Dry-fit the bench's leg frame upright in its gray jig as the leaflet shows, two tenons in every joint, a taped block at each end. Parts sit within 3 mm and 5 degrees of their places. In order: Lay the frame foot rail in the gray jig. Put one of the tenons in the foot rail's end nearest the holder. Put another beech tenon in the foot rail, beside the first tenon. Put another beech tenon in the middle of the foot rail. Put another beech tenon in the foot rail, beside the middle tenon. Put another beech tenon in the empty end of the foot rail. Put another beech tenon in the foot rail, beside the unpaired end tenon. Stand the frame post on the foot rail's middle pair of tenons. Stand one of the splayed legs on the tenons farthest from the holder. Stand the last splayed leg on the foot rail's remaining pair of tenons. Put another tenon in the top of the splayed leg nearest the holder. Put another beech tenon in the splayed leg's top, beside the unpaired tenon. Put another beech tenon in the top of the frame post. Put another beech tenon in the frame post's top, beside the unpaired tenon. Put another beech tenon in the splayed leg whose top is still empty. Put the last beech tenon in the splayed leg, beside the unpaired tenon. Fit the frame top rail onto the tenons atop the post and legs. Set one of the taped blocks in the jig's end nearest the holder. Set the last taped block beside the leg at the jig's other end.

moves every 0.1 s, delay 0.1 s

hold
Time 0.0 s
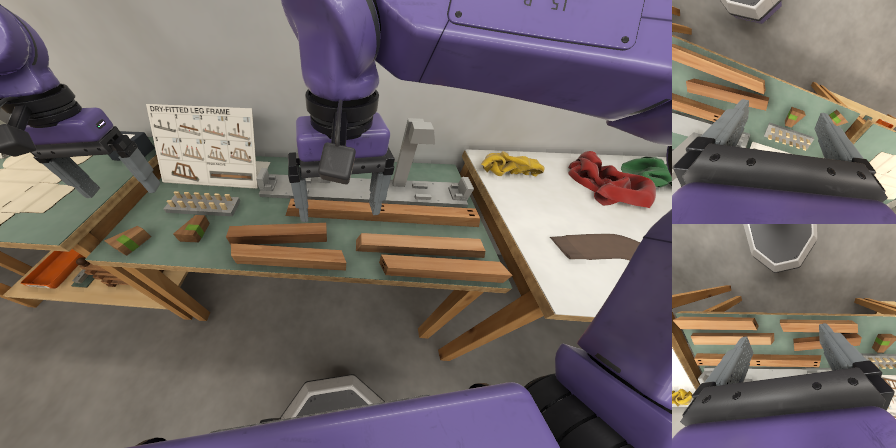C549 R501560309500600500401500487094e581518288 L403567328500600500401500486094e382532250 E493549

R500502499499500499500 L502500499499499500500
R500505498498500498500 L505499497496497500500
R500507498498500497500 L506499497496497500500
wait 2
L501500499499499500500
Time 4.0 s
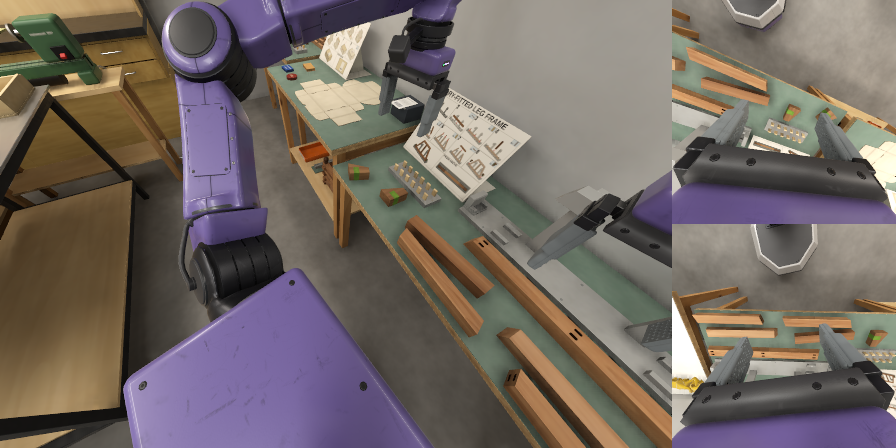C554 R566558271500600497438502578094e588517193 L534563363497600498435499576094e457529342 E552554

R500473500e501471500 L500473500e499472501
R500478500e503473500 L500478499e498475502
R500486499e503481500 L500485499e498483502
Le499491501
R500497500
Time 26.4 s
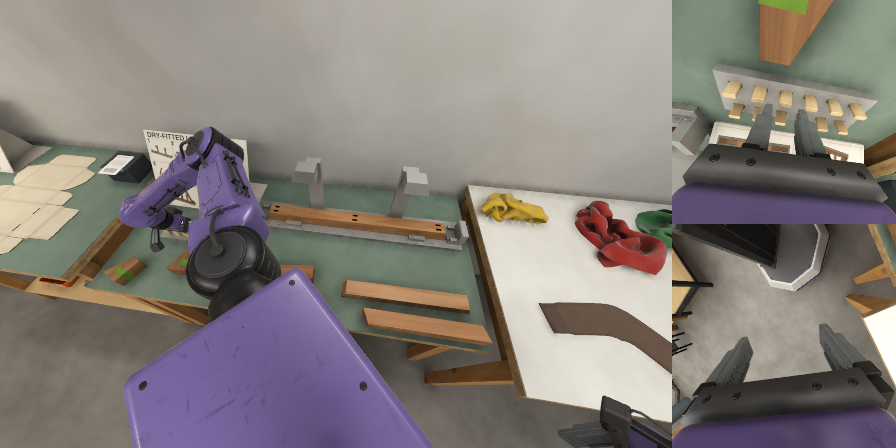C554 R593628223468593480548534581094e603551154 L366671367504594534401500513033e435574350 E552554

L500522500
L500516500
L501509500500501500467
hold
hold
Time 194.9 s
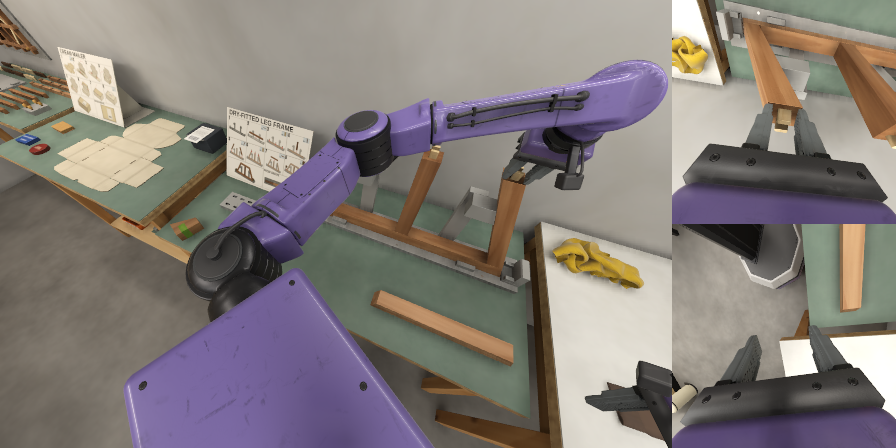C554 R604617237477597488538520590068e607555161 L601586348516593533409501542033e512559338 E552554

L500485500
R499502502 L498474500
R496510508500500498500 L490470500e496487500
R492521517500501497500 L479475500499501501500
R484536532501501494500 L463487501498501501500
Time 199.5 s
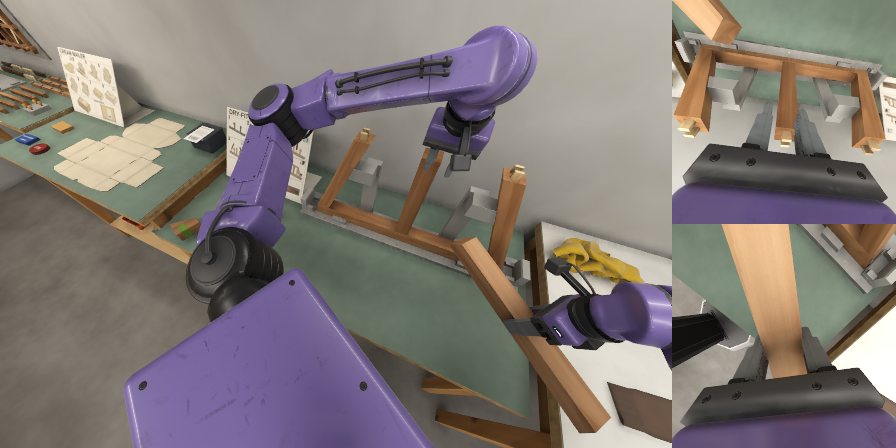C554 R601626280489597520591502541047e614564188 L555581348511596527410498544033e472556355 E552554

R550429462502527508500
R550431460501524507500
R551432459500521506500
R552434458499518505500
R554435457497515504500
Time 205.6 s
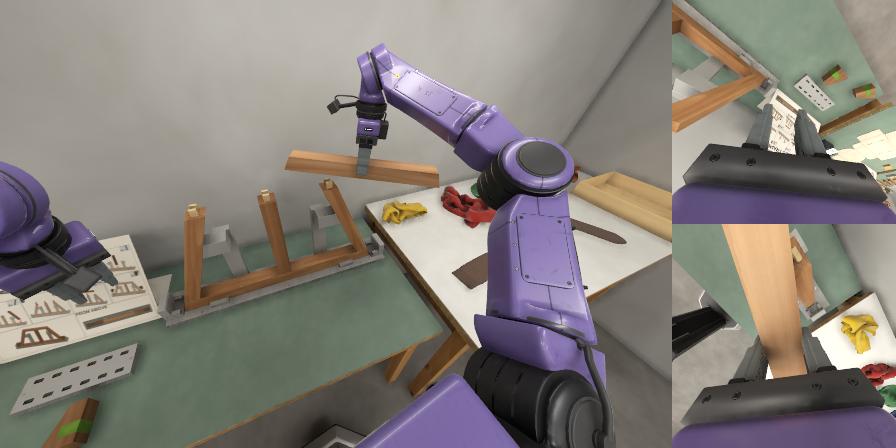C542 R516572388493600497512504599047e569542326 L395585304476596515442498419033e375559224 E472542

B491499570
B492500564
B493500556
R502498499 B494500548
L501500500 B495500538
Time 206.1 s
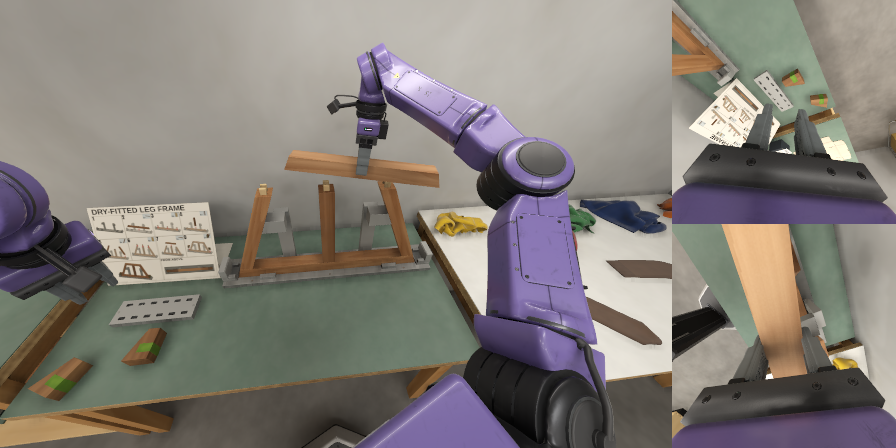C542 R516572388494600497512504599047e569542326 L395585304476596515442498419033e375559224 E472542

R502498500 B497500529
R502498500 L502500501 B498500518
B499500508
R502499500 L502499501500501500500
hold
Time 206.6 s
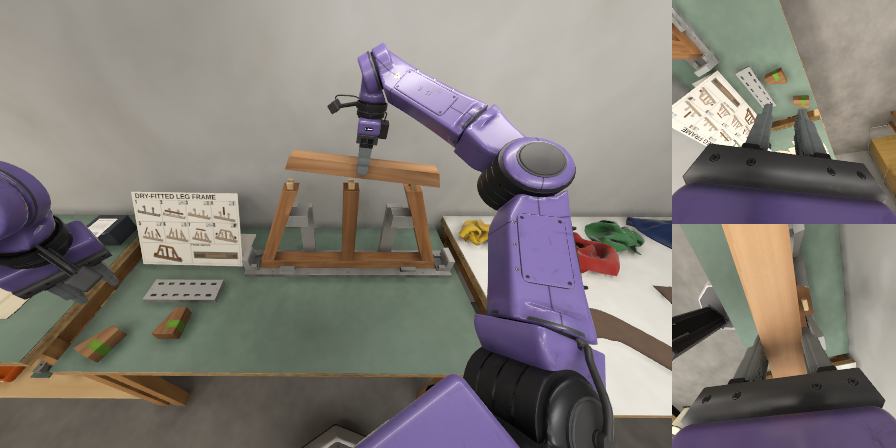C542 R517572388494600497512504599047e569542326 L396585304476596515442498419033e375559224 E472542

hold
hold
L499500499
R500498499
hold
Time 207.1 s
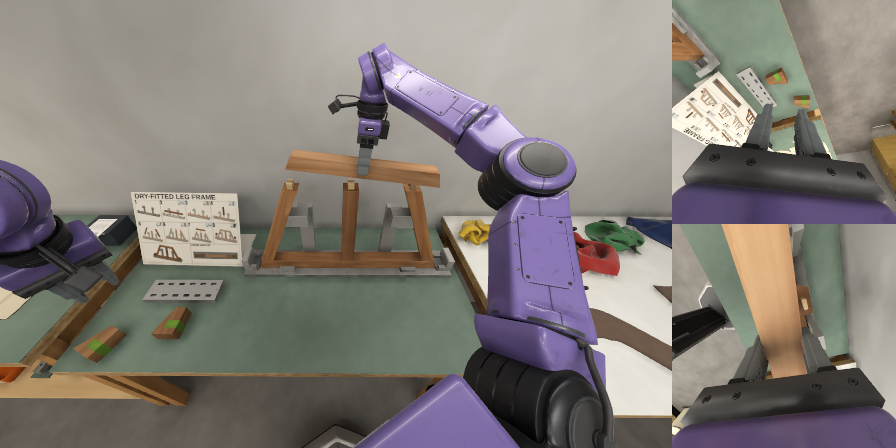C542 R517572388493600497512504599047e569542325 L396585304476596515441498419033e375559224 E472542

hold
R494500507501496498500
R488502515503492496500
R481508519503490494500
R479514519503491495500
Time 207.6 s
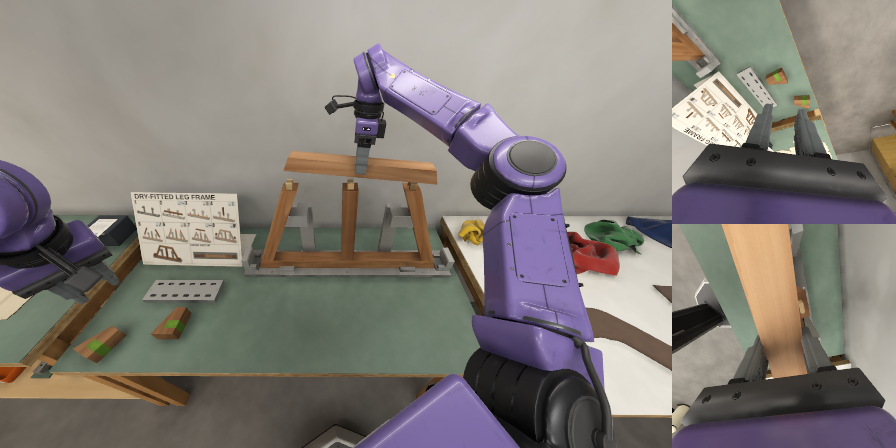C542 R515573390496600498507502600047e566542326 L395585304476596516441498419033e374559224 E472542

R483518515502494497500
R491518511
R497513506
hold
hold
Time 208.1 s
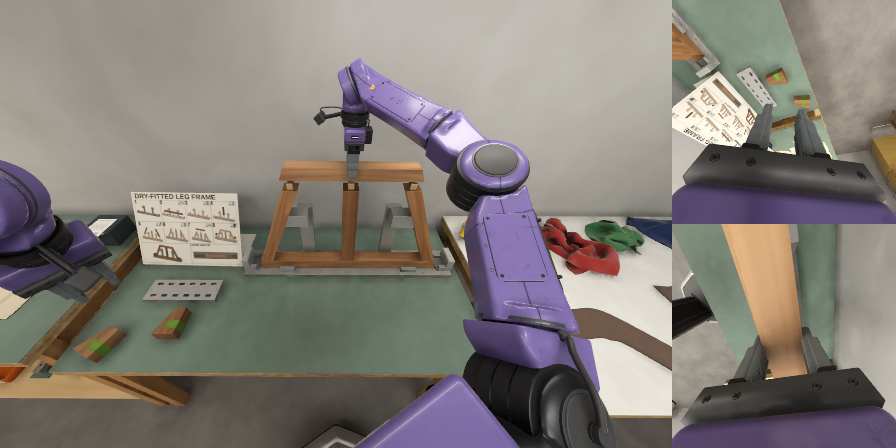C542 R510579396499600500500500600047e557544328 L396585304476596515441498419033e375559224 E472542

hold
hold
hold
hold
hold
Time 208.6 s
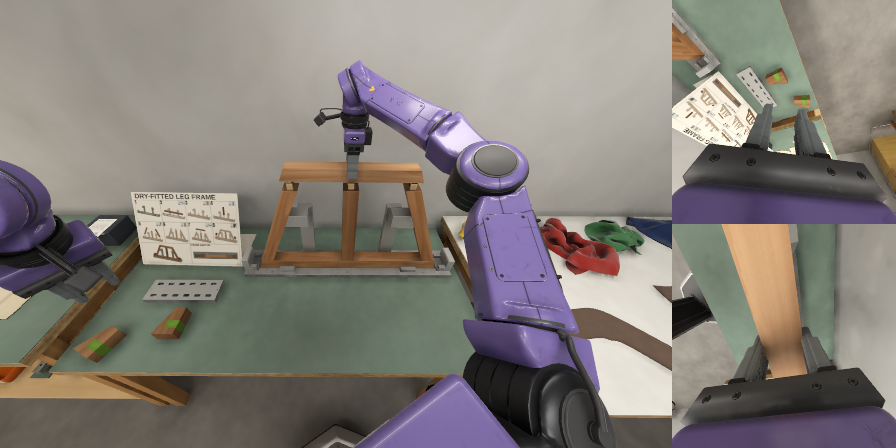C542 R510580396499600500500500600047e557545329 L396585304476596515441498419033e375559224 E472542

hold
R500499499
R501501498500499499500
R502503498
R502504498
R501505499
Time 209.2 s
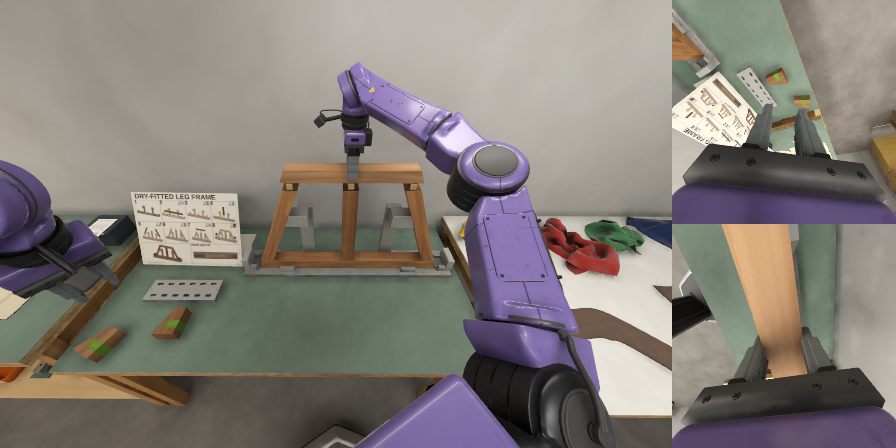C542 R510581396500600500500500600047e558545329 L396585304476596515441498419033e375559224 E472542

R500506499
R500506499
R500506499
R500506499
R500506499
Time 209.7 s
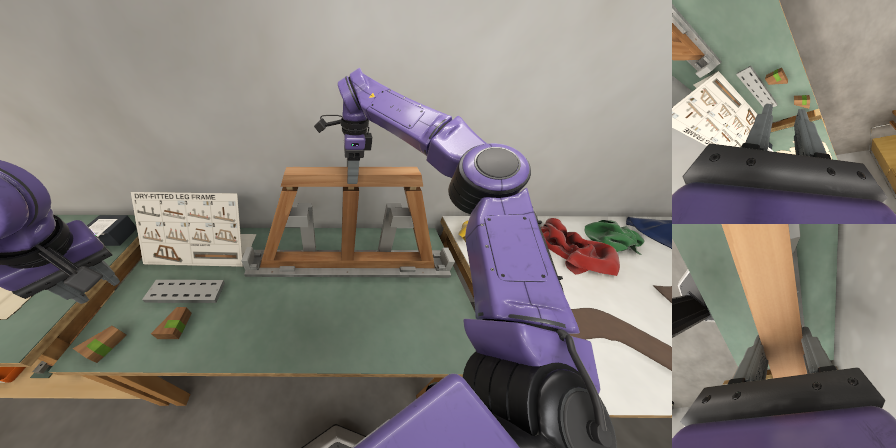C542 R511584396500600500500500600047e559546329 L396585304476596515441498419033e375559224 E472542

R500506499
R500506499
R500506499
R500506499
hold
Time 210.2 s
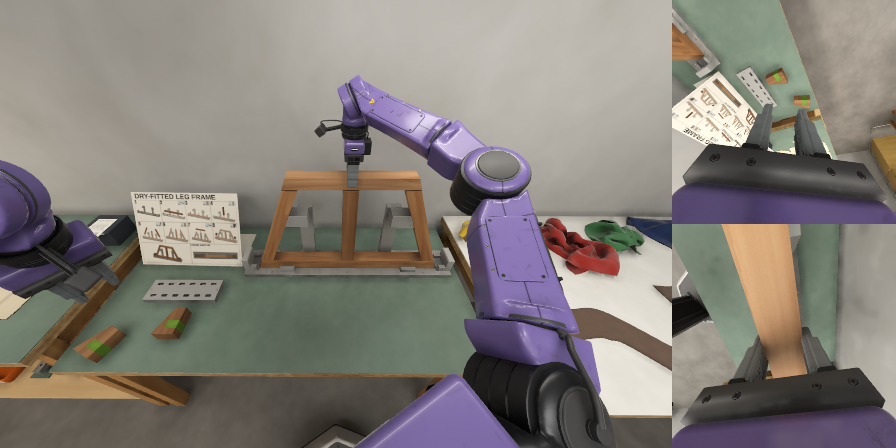C542 R511587396500600500500500600047e560547330 L396585304476596515441498419033e375559224 E472542

hold
hold
hold
R500499500
hold
hold
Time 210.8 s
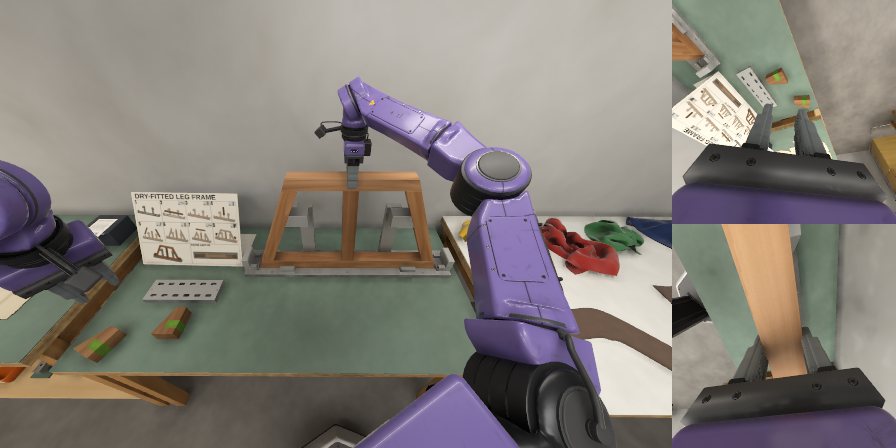C542 R510587396500600500500500600047e561548330 L396585304476596516441498419033e375559224 E472542

hold
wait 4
R500500499500500500520
hold
hold
R500500500
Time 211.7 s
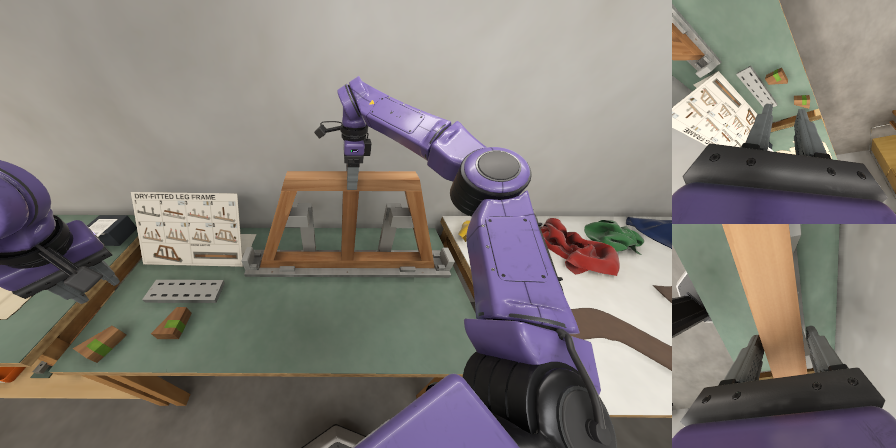C542 R510587396500600500500500600067e560548330 L396585304476596516441498419033e375559224 E472542

hold
R500495500
R501487500
R501475499
R502465497
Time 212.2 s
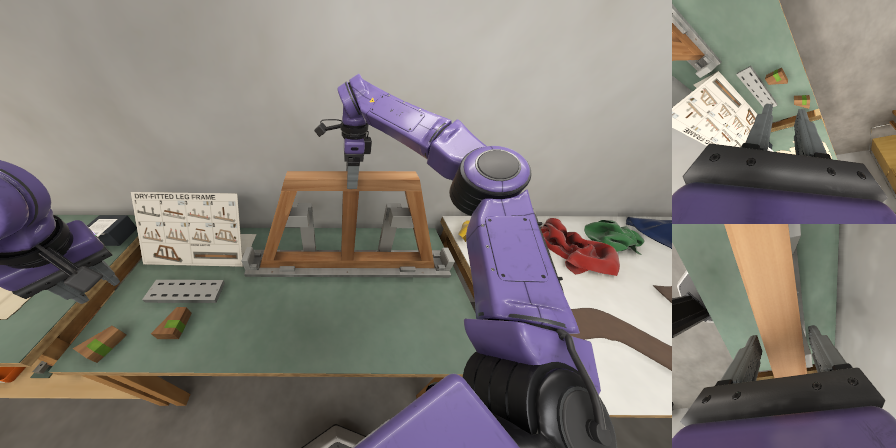C542 R511585396500600500500500600067e560547330 L396585304476596515441498419033e375559224 E472542

R503463494
R504467490500501499500
R504478490
R503488493
hold
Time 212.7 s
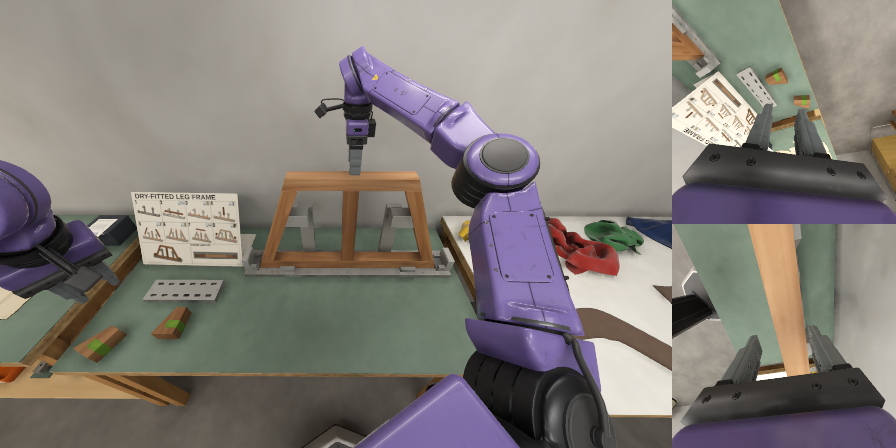C542 R512573393500600500501500600067e558541327 L396585304476596516441498419033e375559224 E472542

hold
hold
hold
hold
B501500503
B503500511
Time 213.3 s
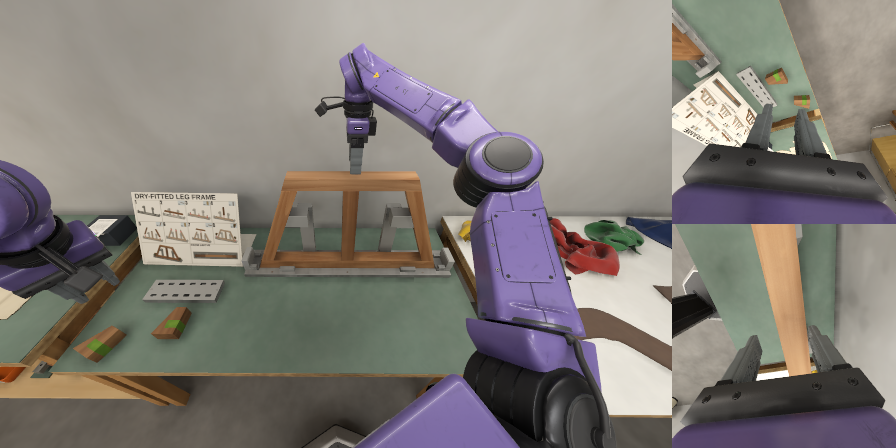C542 R512573393501600500501500600067e558541327 L396585304476596516441498419033e375559224 E472542

B506500522
B509500532
R497500500 B511500542
R497500500 L498501499 B514501551
B516501559
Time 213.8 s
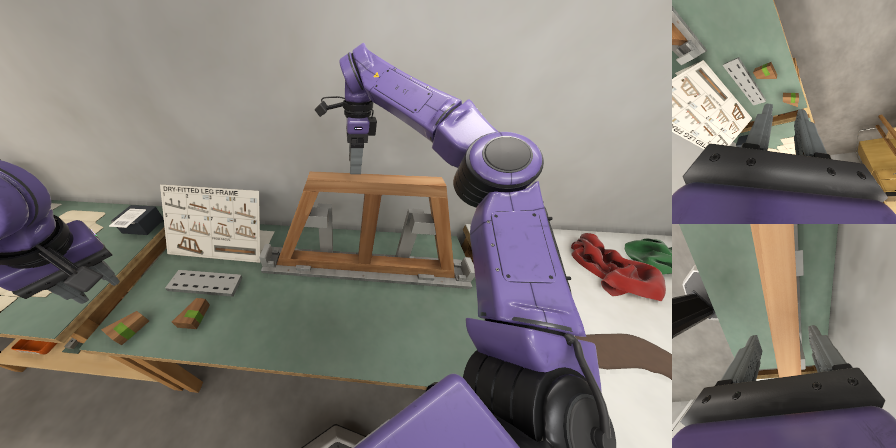C542 R512573393501600500501500600067e561541325 L395585304476596515441498419033e375559226 E472542

B518501565
R498500500 L499500499 B520501571
B522502577
R498500500 B522502581
L498500499 B523502583
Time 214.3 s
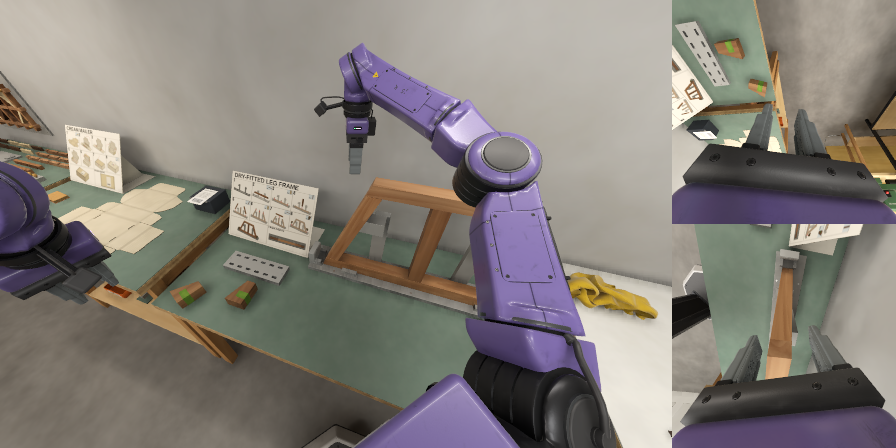C542 R511573393501600500501500600067e561541324 L395585304476596515441498419033e375559227 E472542

B523502583
B523502583
B523502582
B522502579
B521502575
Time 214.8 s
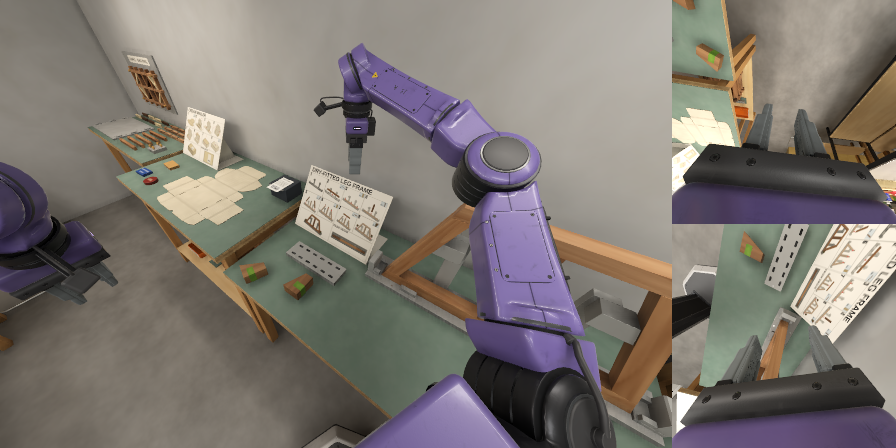C542 R511573393501600500501500600067e561541324 L395585304476596516441498419033e375559226 E472542

B519502569
B518501563
B515501555
L502499500 B513501548
B511501539
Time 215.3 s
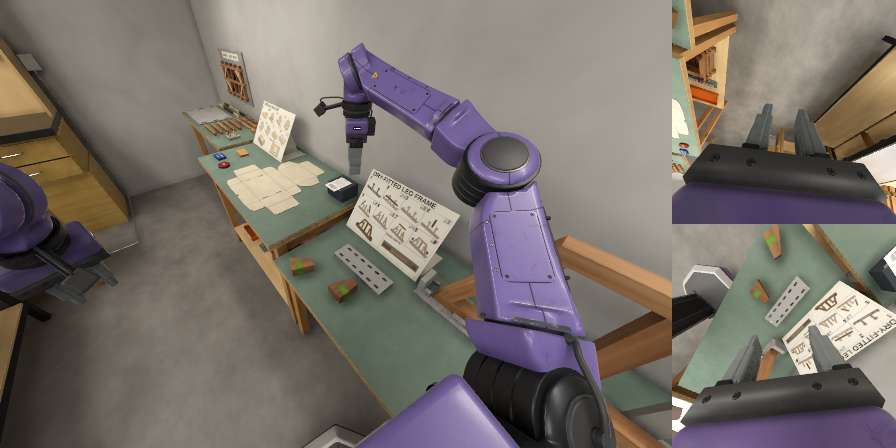C542 R511573393501600500501500600067e560541325 L395585304476596516441498419033e375559225 E472542

R502499499 B508501529
L501500501 B505501518
B502500509
R504499499
L502499500
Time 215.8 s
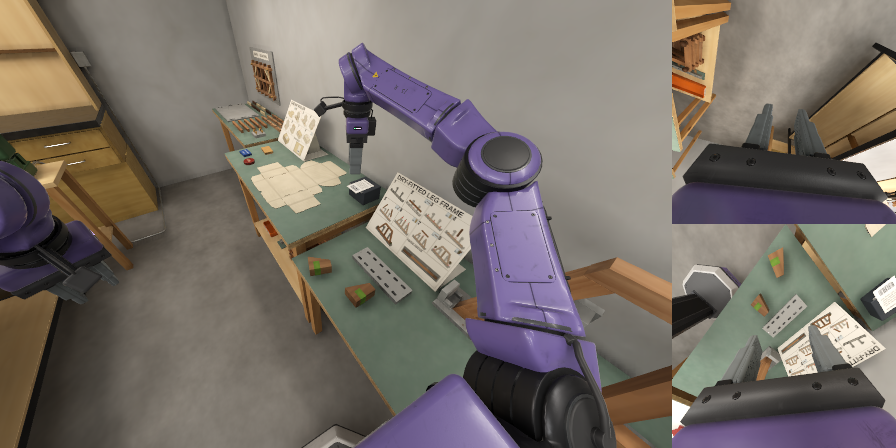C542 R512573393501600500501500600067e558541327 L396585304476596516441498419033e375559224 E472542

hold
hold
hold
R499507494500501499500
R498517490
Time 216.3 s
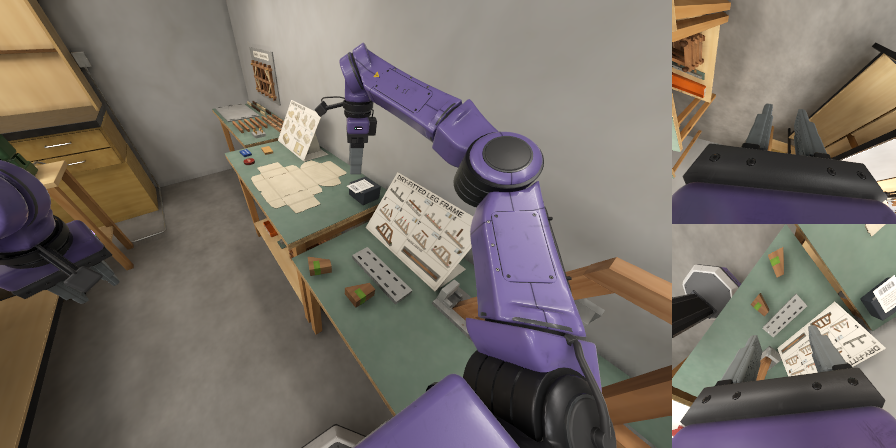C542 R512573393501600500501500600067e559541327 L396585304476596515441498419033e375559224 E472542

R492538491499502498500
R485558498499501498503
R478574505
R474582509
R472585510
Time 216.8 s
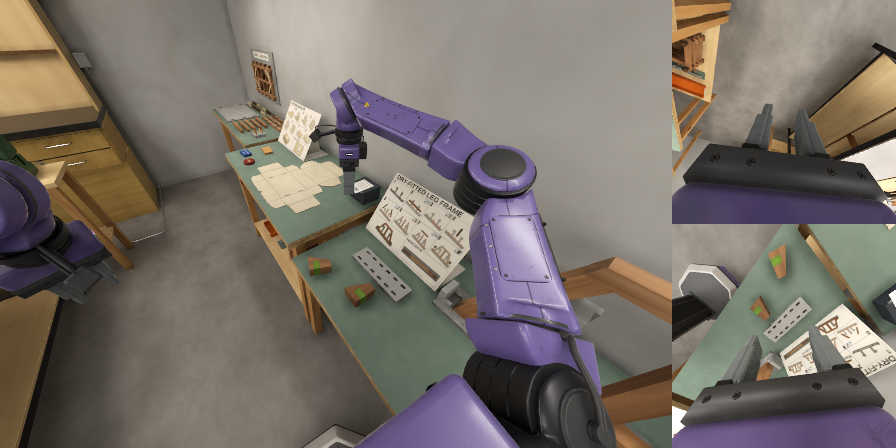C542 R507591391503600499502501600067e561546329 L396585304476596516441498419033e375559224 E472542

R472586510
R472586509501499501500
R473587507501499502500
R473587505501498502500
R474588502501498502500
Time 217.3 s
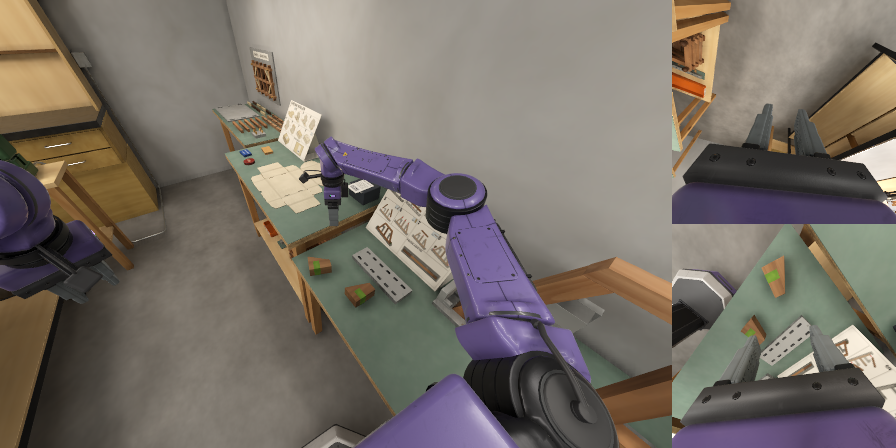C542 R497624395503600499501501600070e554562335 L396585304476596516441498419033e375559224 E472542

R475588498501498502500
R477588495501498502500
R481585492501498502500
R484579490501498502500
R489566491
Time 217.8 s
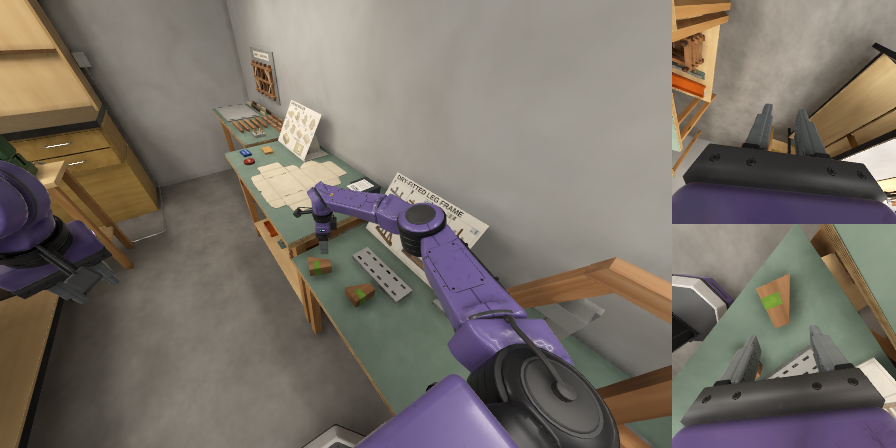C542 R488657394501600499499501600070e544579336 L396585304476596516441498419033e375559224 E472542

R494552493
R498533497
hold
hold
hold
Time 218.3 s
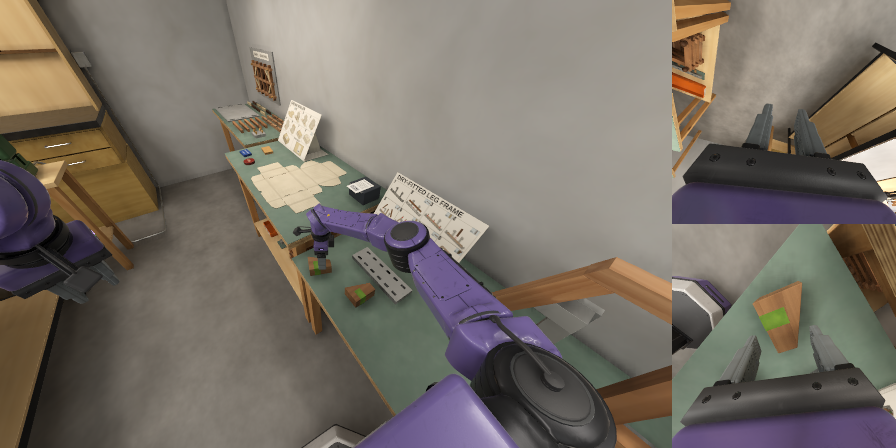C542 R486674392500600500498500600070e539590334 L396585304476596516441498419033e375559224 E472542

hold
hold
R500500500
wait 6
R500510501501500500500
R500519501
R500528500
R501529500
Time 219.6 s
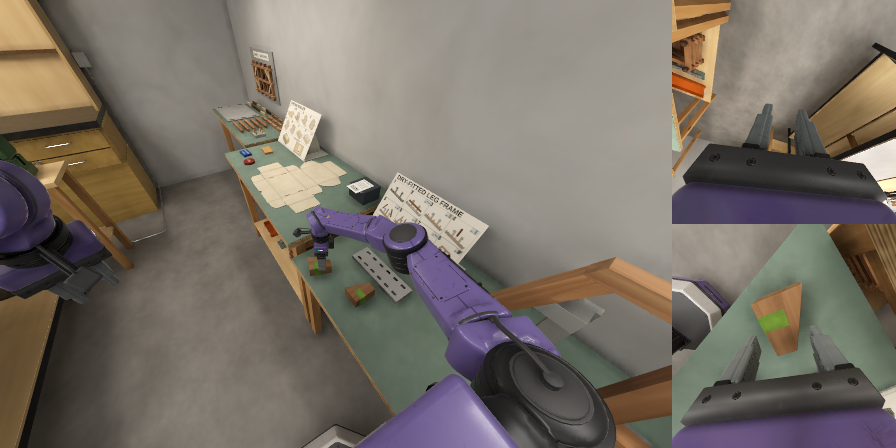C542 R486676392500600500498500600070e538591333 L396585304476596516441498419033e375559224 E472542

R500521500
R500512500500500500460
R500505499500500500460
R500502500500500500460
R501502500500500500490
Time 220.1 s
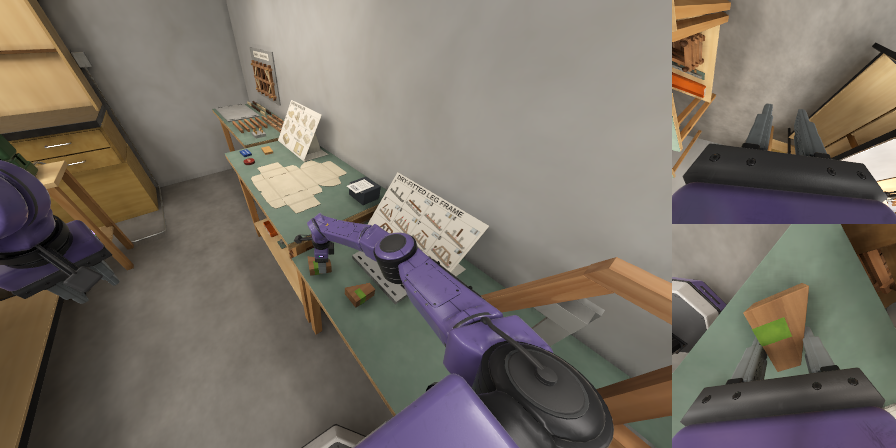C542 R486683392500600500498500600050e534596331 L396585304476596516441498419033e375559224 E472542

R501500500500500500490
R501490500500500500490
R500477499
R499463497 L500502498500501499500
R497455490500500502500 L501506494501502497500
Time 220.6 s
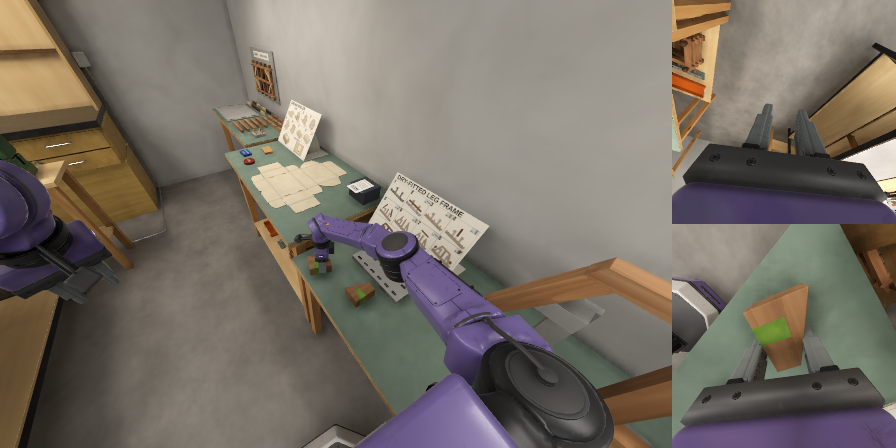C542 R486681392500600501498499600050e536594332 L396585304476596515441498419033e375559224 E472542

R492456472501500504500 L504517489504505492500
R485461453501501507500e552474507 L507530487506509487509
R476469436501501510500 L514542492508514482500
R468475427501501513500 L519549500509517478518e491543471
R461479424501502515500 L525551510510520476500
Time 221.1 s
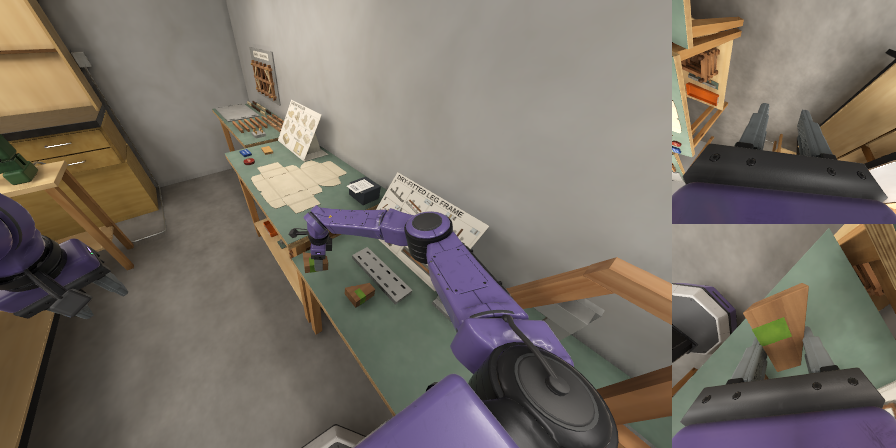C542 R482667381494600502499498600050e551584336 L397592301488597522435509425042e372567217 E472542

R457482424500502516500 L528551520510522475510
R453481426499502517500 L531549528511525474500
R451480427499502518500 L533547533511527473504e504540509
R448477428499503519500 L533544535512529472500
R448474430498503519500 L532540535512531471500
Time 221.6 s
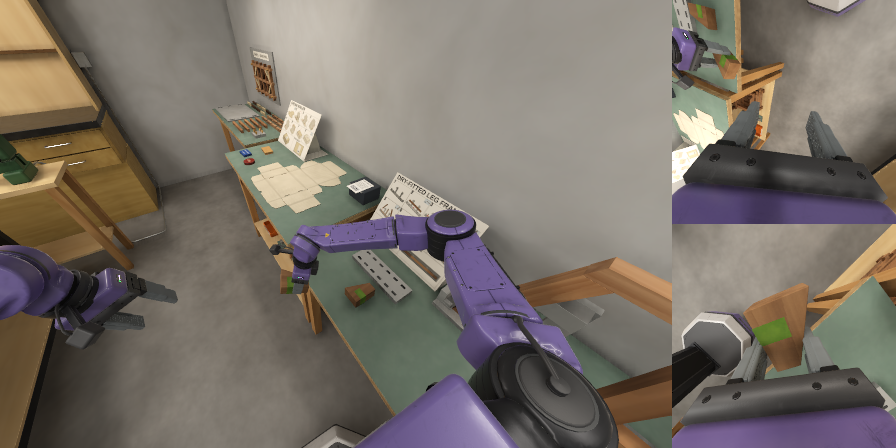C542 R466659353474597504502496600050e559583335 L408612309528591531424541449066e371581213 E472542

R449469434497503520500e491509500 L529535531511532470500
R454467439497503519500e490512499 L526530524510533470500
R463467449497503518500e493510499 L526525514509531472500
R472470460497503515500 L526522505507527476500
R483479474498502511500 L527519501505519484500
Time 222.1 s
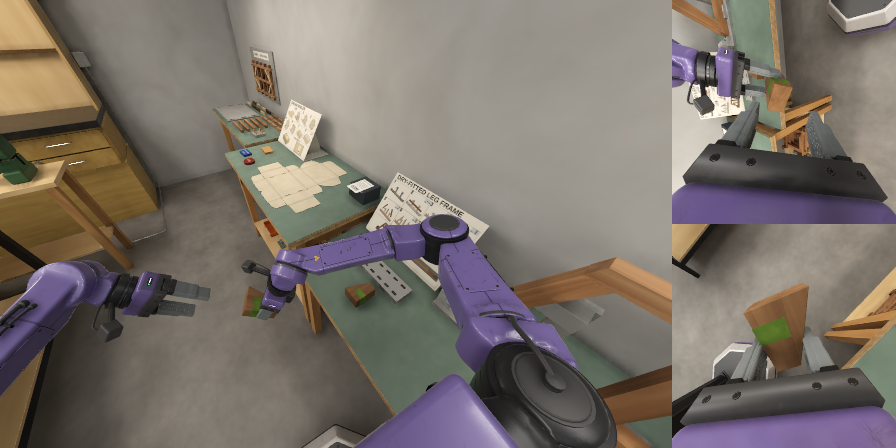C542 R447648328451587503507500600050e557586335 L419625319571568520433573489066e376596225 E472542

R491487486 L525517500
L518512500
L510507501
hold
hold
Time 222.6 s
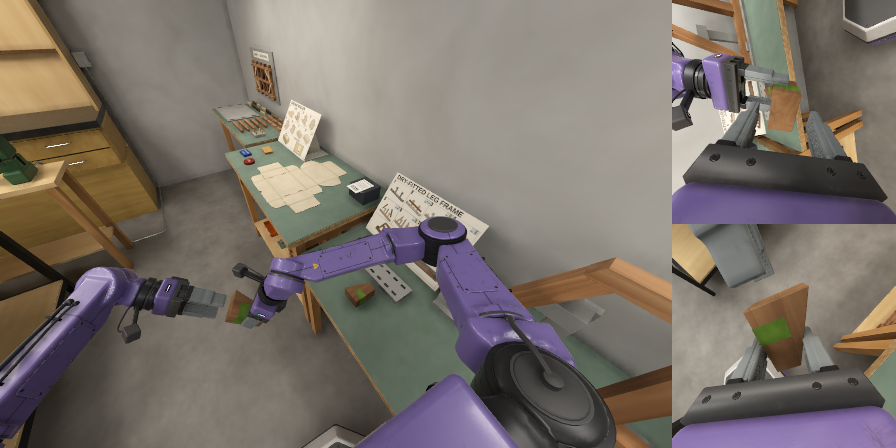C542 R443643321443582503508503600050e556587335 L427631320582556510443582502066e380602231 E472542

hold
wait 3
L505503500e502505498
L511507501501499500500e503508499
L516511502e504509500
L518512503e505509501
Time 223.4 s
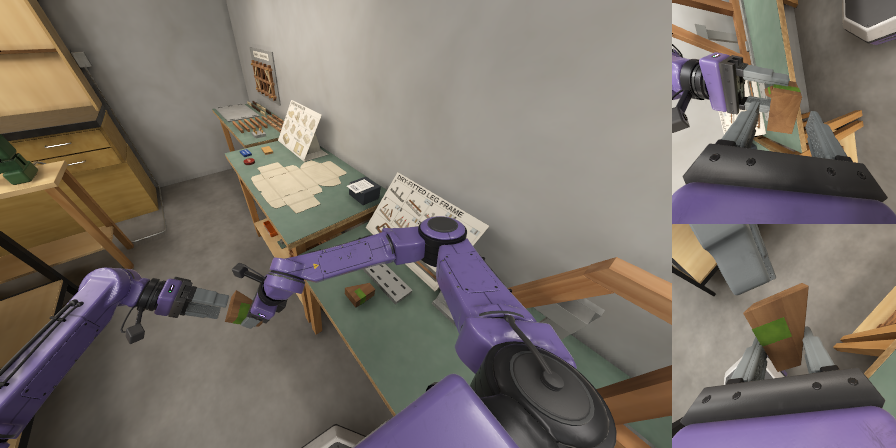C542 R443643321443582503508503600050e556587335 L429632320582556510443582502066e381603231 E472542

L519512502
L517511502
L512508501
L507505500500500500460
L503502500500499500460
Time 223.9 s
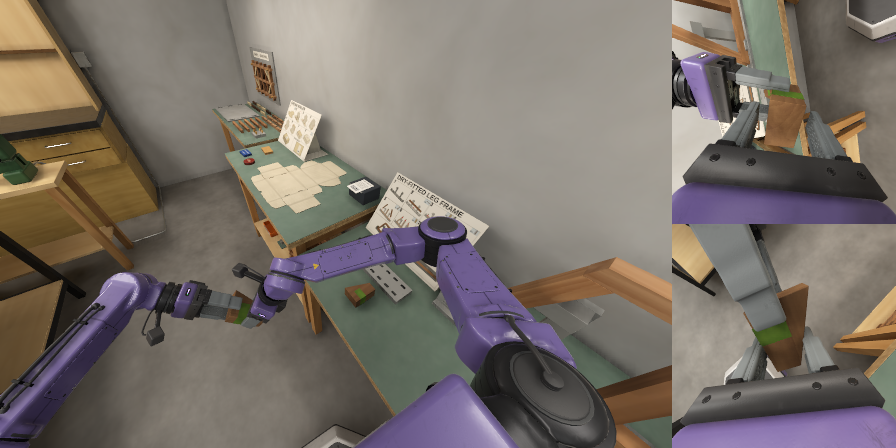C542 R443643321443582503508503600050e556587335 L435637321582556511443582503066e383606232 E472542

L501500500500500500460
L500499500500500500460
R500500500500501500519 L500500500500500500490
L500500500500500500490
L500500500500500500490
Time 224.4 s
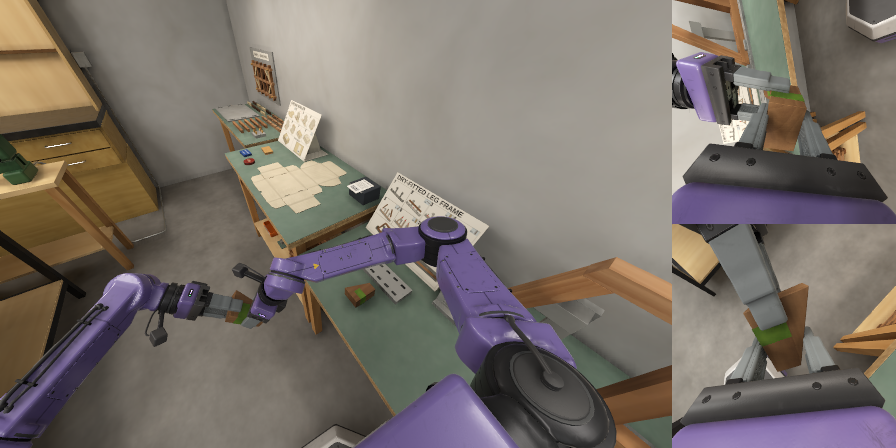C542 R443643321443582503508503600065e556587335 L436637321582556511443582502042e383606232 E472542

L500499500
R502498499
R508488499
R517476499 L500500499
R527463497498504498500 L496503498501502504500
R535455495495512495500 L490506497503506509500
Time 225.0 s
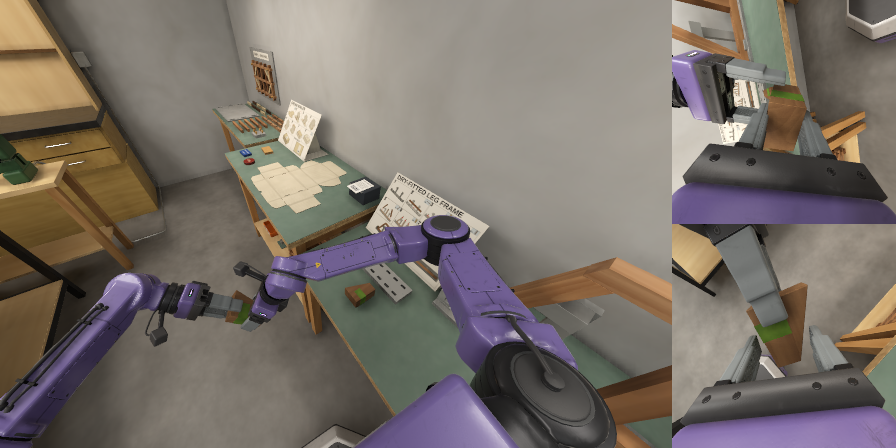C542 R445640321443582503509503600069e558586335 L436638321582556511443582502042e383606232 E472542

R539453493489527489500 L480508497505514518500
R541455493484542483500 L471509498508523526500e502483520
R542460496481554480500 L466506501510529531500e505479528
R541464501481559480500 L466502506510532532500e508478531
R537471504483554483500 L472499508509529527500e509481528
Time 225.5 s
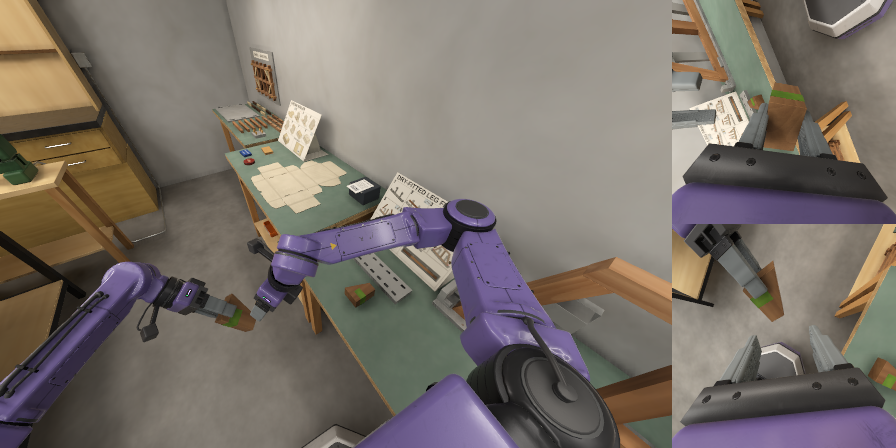C542 R459623320458590509545512589069e564575335 L429641320568573501428566521042e383602237 E472542

R530478505487543487500 L479497509507524521500
R520486504491528491500 L487497507504515513500
L493498504502508507500
R504497500 L497499501501503503500
hold
